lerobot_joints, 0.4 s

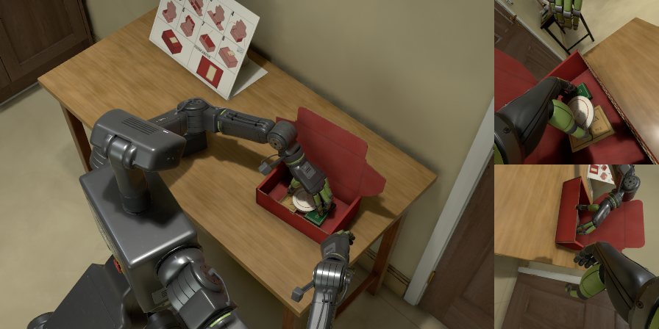R joints 39 84 -39 130 79 -42 -42, 437 -269 109, 60 -14 -79, 24 97 1, 50, tips 15 14 124, 21 79 125, 4 79 125, -12 80 122, -27 82 109. L joints 65 21 -65 94 72 -69 -7, 480 -34 41, -1 0 -100, -34 94 0, 96, tips 15 10 124, 21 -102 125, 4 -103 125, -12 -102 122, -28 -101 104. Torso joints 327. Base. Camera -154 -780 1497, 31 52 -80, 85 -52 -1
{"right_j1.pos": 38.5, "right_j2.pos": 83.8, "right_j3.pos": -38.7, "right_j4.pos": 130.1, "right_j5.pos": 78.8, "right_j6.pos": -42.2, "right_j7.pos": -42.3, "right_grip.pos": 52, "right_thumb_x.pos": 15.5, "right_thumb_y.pos": 14.1, "right_thumb_z.pos": 124.0, "right_index_x.pos": 20.6, "right_index_y.pos": 79.0, "right_index_z.pos": 125.0, "right_middle_x.pos": 4.3, "right_middle_y.pos": 78.9, "right_middle_z.pos": 125.3, "right_ring_x.pos": -12.2, "right_ring_y.pos": 80.0, "right_ring_z.pos": 121.6, "right_little_x.pos": -27.2, "right_little_y.pos": 81.7, "right_little_z.pos": 109.1, "left_j1.pos": 65.1, "left_j2.pos": 21.5, "left_j3.pos": -64.9, "left_j4.pos": 93.6, "left_j5.pos": 71.5, "left_j6.pos": -68.8, "left_j7.pos": -6.6, "left_grip.pos": 100, "left_thumb_x.pos": 14.6, "left_thumb_y.pos": 9.6, "left_thumb_z.pos": 123.8, "left_index_x.pos": 21.3, "left_index_y.pos": -102.0, "left_index_z.pos": 125.4, "left_middle_x.pos": 4.1, "left_middle_y.pos": -102.7, "left_middle_z.pos": 125.4, "left_ring_x.pos": -12.2, "left_ring_y.pos": -102.4, "left_ring_z.pos": 121.8, "left_little_x.pos": -27.8, "left_little_y.pos": -100.7, "left_little_z.pos": 104.3, "t1.pos": 326.7, "forward.pos": 0.0, "left.pos": 0.0, "turn_left.pos": 0.0}

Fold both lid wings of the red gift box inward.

{"right_j1.pos": 38.5, "right_j2.pos": 83.8, "right_j3.pos": -38.7, "right_j4.pos": 130.2, "right_j5.pos": 78.8, "right_j6.pos": -42.2, "right_j7.pos": -42.3, "right_grip.pos": 52, "right_thumb_x.pos": 15.9, "right_thumb_y.pos": 14.2, "right_thumb_z.pos": 123.6, "right_index_x.pos": 20.6, "right_index_y.pos": 78.3, "right_index_z.pos": 124.8, "right_middle_x.pos": 4.4, "right_middle_y.pos": 78.3, "right_middle_z.pos": 125.0, "right_ring_x.pos": -12.2, "right_ring_y.pos": 79.6, "right_ring_z.pos": 121.1, "right_little_x.pos": -27.2, "right_little_y.pos": 81.9, "right_little_z.pos": 109.1, "left_j1.pos": 70.5, "left_j2.pos": 20.7, "left_j3.pos": -61.9, "left_j4.pos": 95.4, "left_j5.pos": 75.1, "left_j6.pos": -74.5, "left_j7.pos": -3.3, "left_grip.pos": 100, "left_thumb_x.pos": 14.4, "left_thumb_y.pos": 8.8, "left_thumb_z.pos": 124.1, "left_index_x.pos": 21.3, "left_index_y.pos": -102.3, "left_index_z.pos": 125.8, "left_middle_x.pos": 4.1, "left_middle_y.pos": -102.7, "left_middle_z.pos": 125.5, "left_ring_x.pos": -12.1, "left_ring_y.pos": -102.4, "left_ring_z.pos": 121.8, "left_little_x.pos": -28.4, "left_little_y.pos": -102.3, "left_little_z.pos": 104.1, "t1.pos": 326.8, "forward.pos": 0.0, "left.pos": 0.0, "turn_left.pos": 0.0}
